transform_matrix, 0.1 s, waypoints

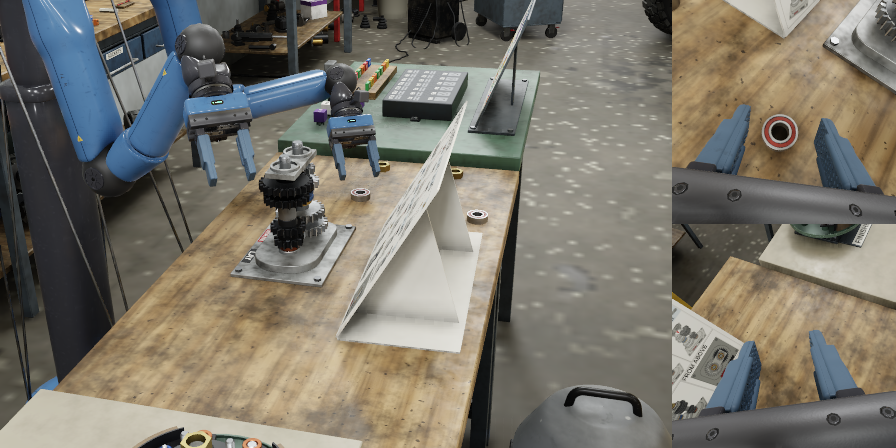R 459 -390 256, 43 -59 -68, -82 -58 0, 48. L 517 143 57, 35 -64 -68, -88 -48 0, 62. Base. Camera 948 -1503 734, -26 87 -43, 96 27 -2
right matrix: 0.393 -0.815 0.425 0.459 -0.559 -0.579 -0.594 -0.390 0.730 -0.004 -0.683 0.256; gripper: 0.048
left matrix: 0.329 -0.876 0.354 0.517 -0.594 -0.483 -0.643 0.143 0.734 0.002 -0.679 0.057; gripper: 0.062
base: 0.000 0.000 0.000

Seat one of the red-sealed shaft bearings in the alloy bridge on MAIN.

right matrix: 0.396 -0.811 0.430 0.459 -0.557 -0.585 -0.590 -0.390 0.730 -0.006 -0.683 0.256
left matrix: 0.332 -0.872 0.360 0.522 -0.589 -0.490 -0.643 0.134 0.737 0.001 -0.676 0.035
base: 0.000 -0.001 0.000
